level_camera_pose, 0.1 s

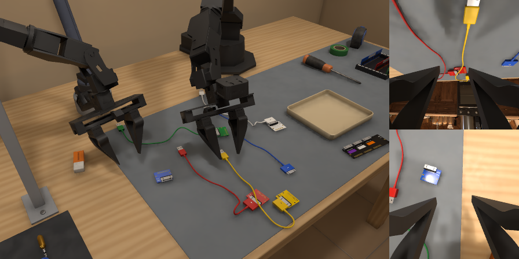R -143 445 502, 30 90 -32, -76 2 -66, 48. L 66 438 500, 25 80 -55, 92 -1 39, 39. Camera 498, 0 61 79, 100 1 0
R464611376530590468424502434048 L517609375525580445592499539039

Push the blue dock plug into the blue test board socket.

R470612375527589463417502444048 L527610375526581447591499542039
